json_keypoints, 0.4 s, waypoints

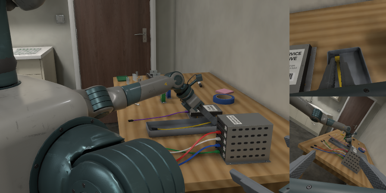R 411 -306 201, 57 79 -20, 80 -49 35, 128. L 937 45 24, 50 -48 -72, -69 -72 0, 13. Camera -130 -436 496, 74 60 -30, 62 -78 -2
{"right": {"points": [342.0, -400.9, 224.7, 351.8, -269.3, 175.0, 469.9, -341.8, 227.0]}, "left": {"points": [877.1, 102.8, 111.0, 925.4, 33.4, 24.3, 948.3, 57.2, 24.3]}}

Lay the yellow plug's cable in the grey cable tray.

{"right": {"points": [342.1, -401.1, 224.5, 352.0, -269.5, 174.8, 470.1, -342.0, 226.9]}, "left": {"points": [877.5, 102.8, 110.9, 920.7, 28.1, 24.1, 953.9, 62.7, 24.1]}}
